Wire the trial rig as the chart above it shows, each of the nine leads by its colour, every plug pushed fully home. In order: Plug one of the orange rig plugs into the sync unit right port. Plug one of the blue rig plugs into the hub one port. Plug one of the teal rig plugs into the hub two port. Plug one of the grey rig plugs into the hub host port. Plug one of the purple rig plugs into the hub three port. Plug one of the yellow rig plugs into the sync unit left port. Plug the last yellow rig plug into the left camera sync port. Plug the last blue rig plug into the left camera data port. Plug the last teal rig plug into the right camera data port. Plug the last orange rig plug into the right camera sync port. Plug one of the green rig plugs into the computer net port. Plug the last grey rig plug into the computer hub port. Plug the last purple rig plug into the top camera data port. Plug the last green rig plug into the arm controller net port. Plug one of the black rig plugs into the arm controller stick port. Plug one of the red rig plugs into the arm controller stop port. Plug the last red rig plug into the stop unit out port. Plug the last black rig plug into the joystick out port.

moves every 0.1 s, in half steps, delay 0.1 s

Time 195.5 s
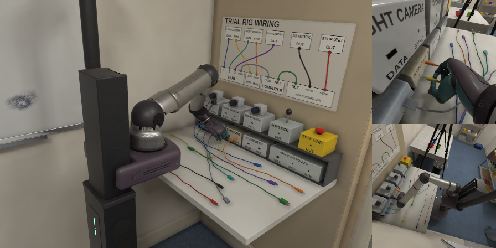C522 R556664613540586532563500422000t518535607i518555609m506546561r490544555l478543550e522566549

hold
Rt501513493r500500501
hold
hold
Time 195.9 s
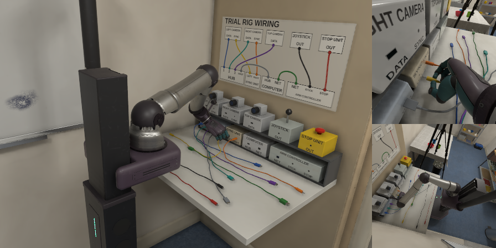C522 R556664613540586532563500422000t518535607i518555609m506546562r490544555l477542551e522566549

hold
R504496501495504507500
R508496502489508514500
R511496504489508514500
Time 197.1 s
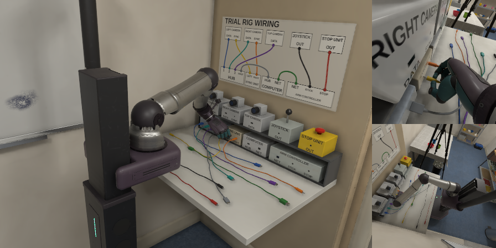C522 R558664615535590526560500420000t517535607i518555609m506546562r490544556l478542551e522569550

hold
hold
hold
R500498498t502514492i503486491l501500500
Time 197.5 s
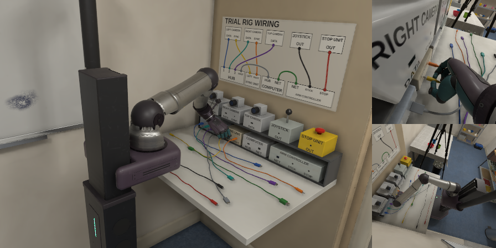C522 R558664615535590526560500420000t517535607i518555609m506546562r490544556l478542551e522569550

Rt502516491i503484490
Rt502519489i504482488
Rt503521487i505480485
Rt503523485i505478483
Rt503519489i504481487
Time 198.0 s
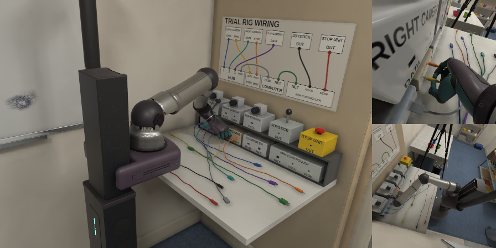C522 R558664615535590526560500420000t517535607i519555609m506546562r490544556l478542551e522569550

Rt502515492i503485491m500500499r500500499l500501499
R500498498502500500500t502512493i503487492
R502498498509500506500
R504496499518500512500t502513493m500500501
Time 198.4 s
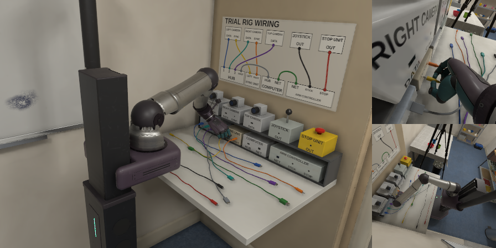C522 R558664615535590526560500420000t517535607i519555609m506546562r490544555l478542550e522569550

R508496500525500517500t502515491i503485490r500500501l501499501
R508496500527502518500t502518490i504483488
R510498502529502518500t503520488i504481486
R509498504531502518500t504522486i505479484
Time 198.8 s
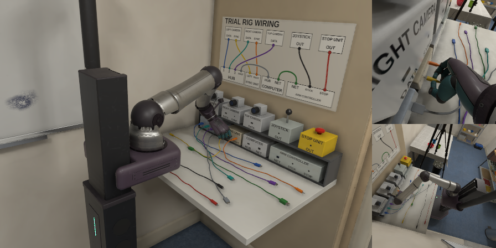C522 R559664615529589536559513420000t517535607i519555609m506546562r490544556l478542551e526566545

R511498504531500518500t504524484i505477482
R510498502529500518500t504525483i505476481
R508496502522500514500
Ri506476481
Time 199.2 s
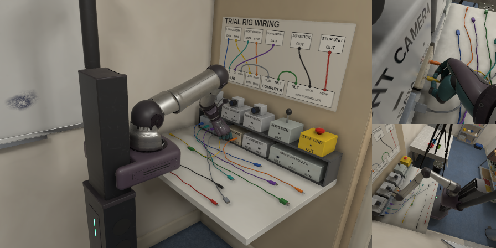C522 R559664616521585549556531423000t517535607i519555609m506546563r490544556l478542551e532564539

hold
R506498501
hold
hold
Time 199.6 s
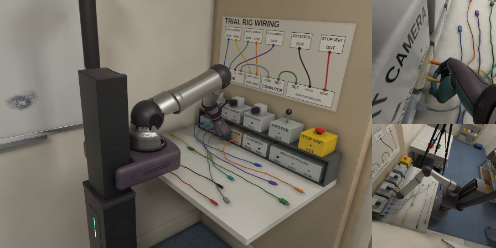C522 R559664617518583553555537425000t517536607i518555609m506546563r490544556l478542551e533563536

R508498502492500490500
R507498504481500482500
R509498504472500474500
R509496506469500471500
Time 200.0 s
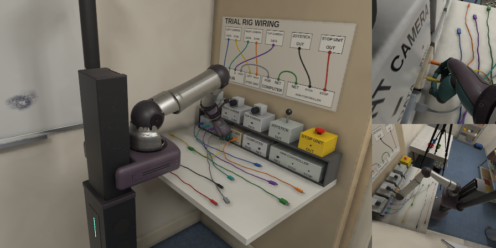C522 R559664617522585548557529423000t516536607i518555609m506546563r490544556l478542551e532564538

R509494506469500471500
R509496506467500471500
R507496505467500471500
R507496505467500471500
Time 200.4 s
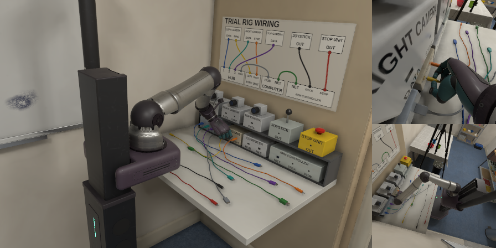C522 R560664616535588533560507420000t516536607i518555609m506546563r490544556l478542551e525567547

R507496505467502469500
R507496505469502471500
R506496503476500479500
R504496501486500487500
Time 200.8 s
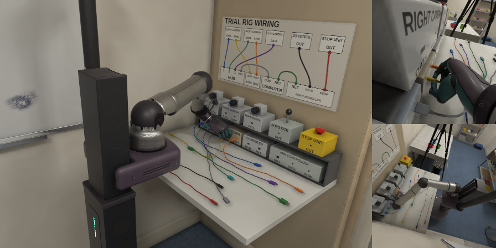C522 R561664616548586517559484421000t516536607i518555609m506546563r490544556l478542551e517574555

hold
R504496499
hold
hold
R506494501511500508500
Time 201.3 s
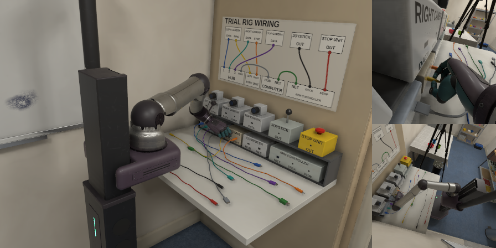C522 R561664616551585514558478422000t516536607i518555609m506546563r490544556l478542551e514577557

R506494501519500516500
R508494502528500522500
R510494502528500522500
R510494502523500517500
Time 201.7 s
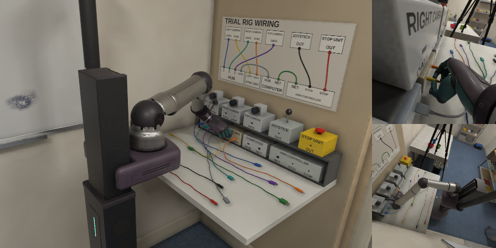C522 R561664617545587520559488420000t516536607i518555609m506546563r490544556l478542551e518574555

hold
hold
Rt506525483
hold
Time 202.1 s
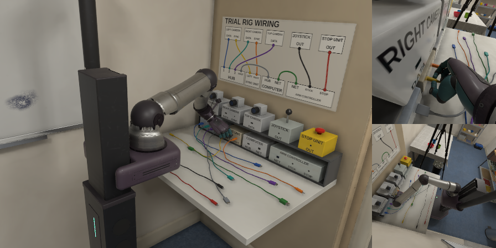C522 R561664617539588528560499420000t516536607i518555609m506546563r490544556l478542551e521570551

hold
R504496501
R502496498t505519488i504481487
R499498496t502507496i502493496
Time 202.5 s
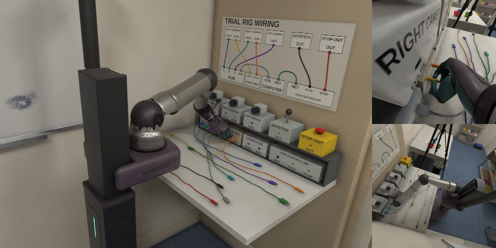C522 R561664617539588529560500420000t516536607i518555609m506546563r490544556l478542551e521570551

R497498495t500499500i500501500
R497498495t499497500i499503500
Rt499495500i499505500
Rt500493500i499509499m500499505r500498503l500500503
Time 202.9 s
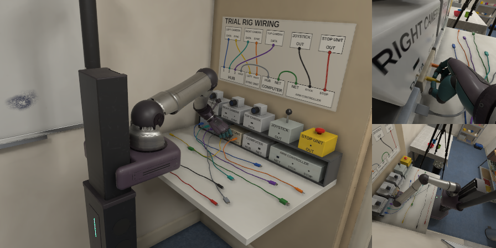C522 R561664617539587529560500420003t517534607i519557609m506546563r490544556l478542551e522569551

R497496495t501495500i499507499m500499506r500499503l500499503
R492488490t501500500i499503499m500500506r500499505l501498506
R482476486i500499499m500500506r500499503l500499503
R469464480500496500500m500499505r500497504l500500503
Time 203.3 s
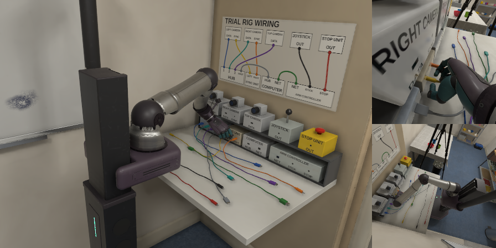C522 R560663616539587529560500420012t517528607i517565608m506545568r490542559l478540554e522569550

R458454477500490500500m500500502r500499505l500500502
R441450480500476500500m500500502r500499504
R429452486500464500500m500500502
R423462495500456500500m500500502r500500501l500500501
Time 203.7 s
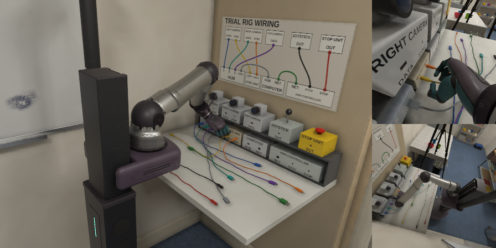C522 R554657614538587531563500423009t517530607i518564608m506544572r490540565l478540558e521561548

R426472502502452500500t500497500i500502500m500500501
R431482509502450500500
R435486512502448500500l501499501
R434488514500448500500e497472483
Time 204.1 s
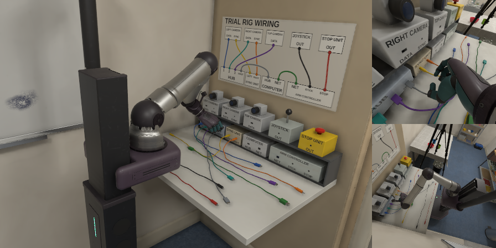C522 R542652614529587540581500441011t517528607i518565608m506544574r490540566l478540559e520551544

R434490514500448500500
R436490516502448500500
R436490516502448500500
R436488516502448500500
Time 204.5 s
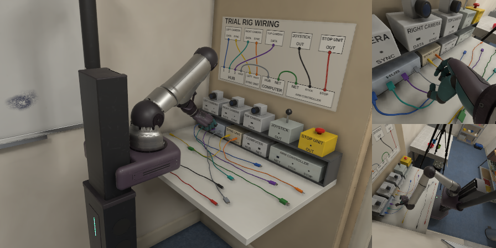C522 R531651617516587547594500466012t517527607i518566608m506544574r490540566l479539560e519547541

R436488516502448500500
R436488516502448500500
R436490516502448500500
R436490516502448500500
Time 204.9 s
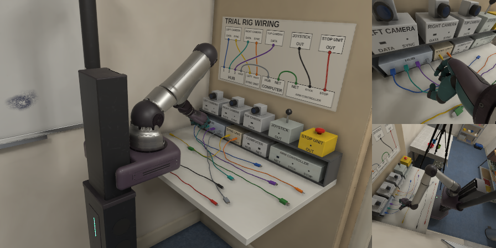C522 R521649621502587550600500494012t517527607i518566608m506544574r490540566l479539560e518543539

R436490516502448500500
R436488516502448500500
R436490516502448500500
R435488518502448500500
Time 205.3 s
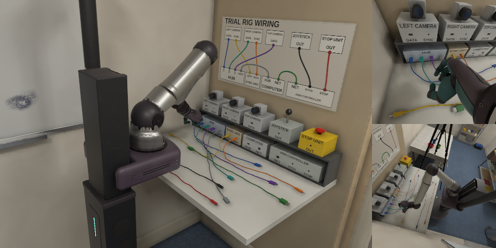C522 R510648624488586549597500523012t517527607i518566608m506544574r490540566l479539560e518541537

R435490518502448500500e510500492
R435494518502448500500e513506494
R437504518502450500500e516516499
R442530517502452500500e522538512
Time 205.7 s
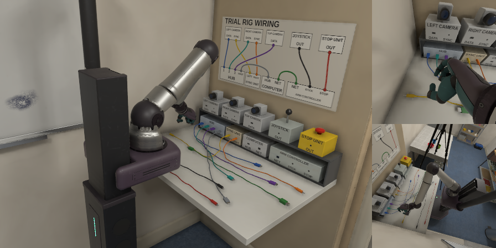C522 R499647627475586544587500549012t517527607i518566608m506544574r490540566l479539560e519540536

R446556516502458500500e528562524
R461574511500470500500e533578529
R477578504500482500500e531582527
R490568500e527568520
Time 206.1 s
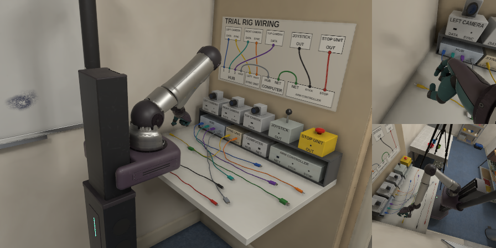C522 R490654630465586537573500568012t517527607i518566608m506544574r490540566l479539560e523547538

R496554497
R498534498
hold
hold
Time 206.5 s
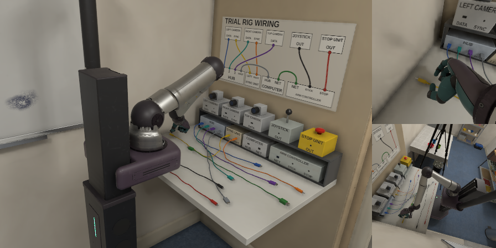C522 R489664630464586536571500571012t517527607i518566608m506544574r490540566l479539560e526557541

hold
hold
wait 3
R490508508500504500500
R482516519500506500500
